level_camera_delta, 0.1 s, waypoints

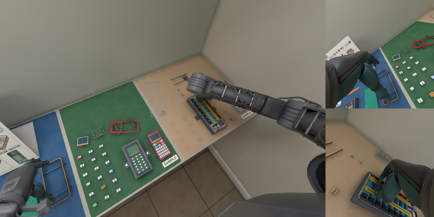R 258 644 428, 2 100 -4, 86 0 50, 0, tips 18 34 106, 19 55 108, 6 43 67, -10 41 60. L -319 519 24, -1 100 0, 51 0 -86, 96, tips 15 12 123, 21 -106 124, 4 -106 125, -13 -107 122. Base. Camera 1499, 6 87 49, 100 -7 0

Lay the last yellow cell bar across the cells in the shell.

R500503500501499500501t500502498i500497498m500500500r500500500 L500500500500500499500 B500500500
